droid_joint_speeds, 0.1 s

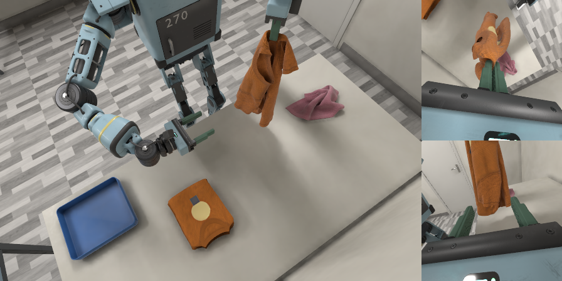R joints 66 52 -66 83 -22 63 -94, 489 -177 285, -1 100 -9, 100 1 -2, 70. L joints 129 14 -89 68 113 -107 -83, 484 70 518, 0 0 -100, -63 78 0, 3. Torso joints 505. Base. Camera 867 -329 999, -40 17 -90, 52 85 -7

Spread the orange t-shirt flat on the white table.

[-0.02, -0.02, 0.01, 0.04, 0.01, -0.05, -0.01, 0.37, 0.08, 0.01, -0.10, 0.03, 0.09, 0.05, -0.51, 1.00, -0.003, 0.000, 0.000, 0.00]
